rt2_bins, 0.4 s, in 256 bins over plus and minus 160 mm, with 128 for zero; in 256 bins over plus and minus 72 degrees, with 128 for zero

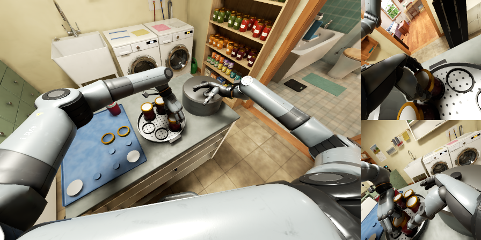R 586 -186 203, -16 89 -42, 98 18 0, 96, tips 17 -13 122, 29 106 123, 6 107 125, -13 40 67. L 531 -33 114, 1 -1 -100, 78 62 0, 64, tips 17 -7 124, 27 -87 125, 6 -88 124, -14 -43 56. Camera 122 -11 645, 58 -9 -81, -15 -99 0

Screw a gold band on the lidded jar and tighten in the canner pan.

0 128 128 128 128 128 128 0 128 128 128 128 128 128 128 128 128 128 128 128 128 127 128 128 128 128 79 126 151 130 128 117 128 129 115 130 128 128 128
